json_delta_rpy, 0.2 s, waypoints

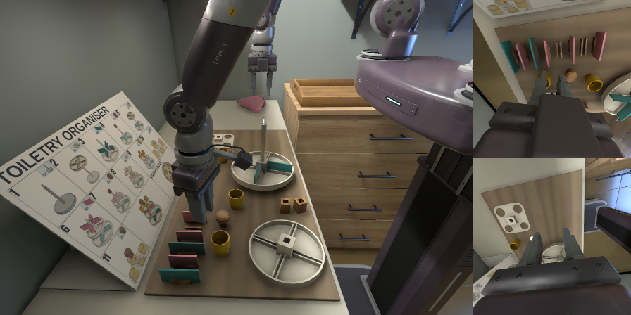R 389 -307 209, 0 0 -100, -100 0 0, 42. L 528 176 101, 0 -1 -100, -31 -95 1, 24. Base. Camera 437 529 449, 5 -85 -52, -100 -4 -2

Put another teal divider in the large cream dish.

{"right": {"position": {"x": -0.1, "y": -0.5, "z": -0.1}, "rotation": {"roll": -0.3, "pitch": -0.1, "yaw": 0.1}}, "left": {"position": {"x": 17.5, "y": 28.9, "z": -9.0}, "rotation": {"roll": 0.4, "pitch": -0.2, "yaw": 13.7}}, "base": {"forward": 0.8, "left": 0.7, "turn_left": 0.0}}
